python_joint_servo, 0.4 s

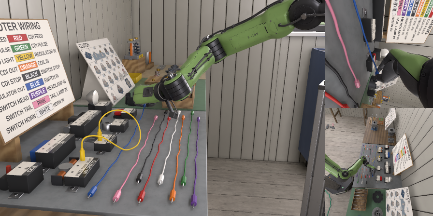R joints -21 67 99 -104 48, 250 -653 58, -69 -52 -51, 55 -83 11, 1, tips 14 36 125, 16 58 126, 7 45 65, -10 42 57. Torso joints 667. Base. Camera 1093 20 358, -79 -55 -28, -58 82 0
arm.servo_j([-0.359, 1.164, 1.727, -1.811, 0.845])
arm.gripper.move(0.001)
arm.move_thumb(0.014, 0.036, 0.125)
arm.move_index(0.016, 0.058, 0.126)
arm.move_middle(0.007, 0.045, 0.065)
arm.move_ring(-0.010, 0.042, 0.057)
torso.move(0.667)
base.move(0.000, 0.000, 0.000)

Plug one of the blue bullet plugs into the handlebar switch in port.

arm.servo_j([-0.273, 1.176, 1.702, -1.857, 0.934])
arm.gripper.move(0.000)
arm.move_thumb(0.016, 0.045, 0.122)
arm.move_index(0.018, 0.049, 0.123)
